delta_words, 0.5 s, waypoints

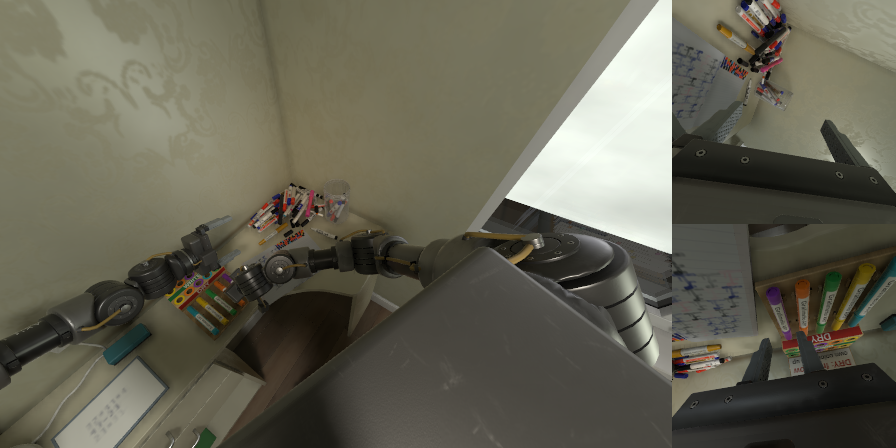R -319 685 328, -54 76 35, -54 0 -84, 35. L -315 539 407, 52 29 80, 0 -94 34, 110. Base. Camera 758, 0 76 65, 100 0 0

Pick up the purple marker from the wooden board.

R left 26 down 47 away 16 tipaway 0 close 8 L right 0 B500500500
